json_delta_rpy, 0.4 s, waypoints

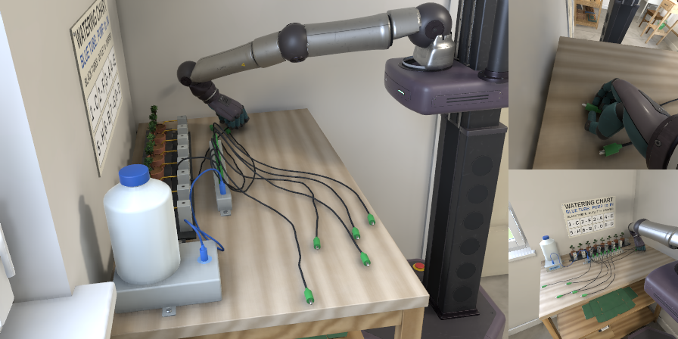R 574 -258 858, -7 -39 -92, -91 40 -10, 5, tips 17 32 106, 18 60 108, 6 44 74, -10 40 66, -21 39 59. Base. Camera 682 1354 1493, -9 -89 -44, -99 13 -5

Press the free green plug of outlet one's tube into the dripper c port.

{"arm": {"position": {"x": 0.5, "y": 0.0, "z": -4.1}, "rotation": {"roll": 0.0, "pitch": -0.1, "yaw": 0.1}, "grip": 0.00, "thumb": {"thumb_x": 1.9, "thumb_y": 15.5, "thumb_z": -7.7}, "index": {"index_x": 3.4, "index_y": -16.2, "index_z": -8.3}, "middle": {"middle_x": 0.0, "middle_y": 0.0, "middle_z": -3.0}, "ring": {"ring_x": 0.0, "ring_y": 0.0, "ring_z": -2.0}, "little": {"little_x": 0.0, "little_y": 0.0, "little_z": -2.0}}, "base": {"forward": 0.1, "left": 0.0, "turn_left": 0.0}}
